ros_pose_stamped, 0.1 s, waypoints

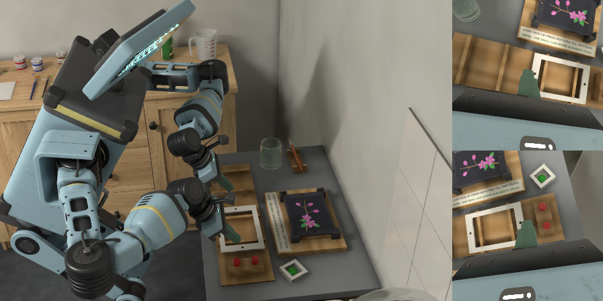R 467 -307 88, 57 7 -82, 11 -99 -1, 0. L 448 -97 90, 56 7 -83, 12 -99 0, 0. Base. Camera 497 -1400 1160, -3 81 -58, 100 1 -4
right_pose: {position: {x: 0.4674, y: -0.3066, z: 0.0876}, orientation: {x: -0.953, y: -0.053, z: -0.299, w: 0.020}}
right_gripper: {position: 0.0000}
left_pose: {position: {x: 0.4478, y: -0.0975, z: 0.0900}, orientation: {x: -0.954, y: -0.058, z: -0.294, w: 0.020}}
left_gripper: {position: 0.0000}
base: {forward: 0.0000, left: 0.0000, turn_left: 0.000}

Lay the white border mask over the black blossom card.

right_pose: {position: {x: 0.4737, y: -0.3059, z: 0.0771}, orientation: {x: -0.953, y: -0.053, z: -0.299, w: 0.020}}
left_pose: {position: {x: 0.4531, y: -0.0964, z: 0.0790}, orientation: {x: -0.954, y: -0.058, z: -0.293, w: 0.019}}
left_gripper: {position: 0.0004}
